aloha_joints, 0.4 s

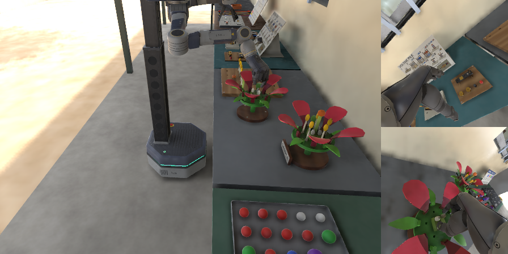R joints 79 77 -88 90 45 -71 61, 501 -501 1007, 1 0 -100, 70 -71 1, 13, tips 15 27 124, 15 67 125, 7 44 65, -10 40 59, -22 40 54. L joints -17 99 82 122 -66 -101 -102, 370 370 1112, -1 0 -100, -100 0 1, 96, tips 15 12 123, 21 -106 124, 4 -106 125, -13 -107 122, -28 -104 102. Torso joints 649. Base. Camera 272 -1591 1519, -8 81 -58, 100 9 -2
[-0.297, 1.725, 1.424, 2.136, -1.154, -1.771, -1.776, 1.00, 0.015, 0.012, 0.123, 0.021, -0.106, 0.124, 0.004, -0.106, 0.125, -0.013, -0.107, 0.122, -0.028, -0.104, 0.102, 1.386, 1.342, -1.538, 1.571, 0.782, -1.244, 1.062, 0.14, 0.015, 0.027, 0.124, 0.015, 0.067, 0.125, 0.007, 0.044, 0.065, -0.010, 0.040, 0.059, -0.022, 0.040, 0.054, 0.649, 0.000, 0.000, 0.000]

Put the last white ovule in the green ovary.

[-0.297, 1.724, 1.427, 2.136, -1.152, -1.770, -1.777, 1.00, 0.015, 0.012, 0.123, 0.021, -0.106, 0.124, 0.004, -0.106, 0.125, -0.013, -0.107, 0.122, -0.028, -0.104, 0.102, 1.374, 1.442, -1.463, 1.819, 0.862, -1.469, 1.215, 0.15, 0.015, 0.026, 0.124, 0.015, 0.067, 0.125, 0.007, 0.044, 0.070, -0.010, 0.040, 0.063, -0.021, 0.039, 0.057, 0.650, 0.000, 0.000, 0.000]
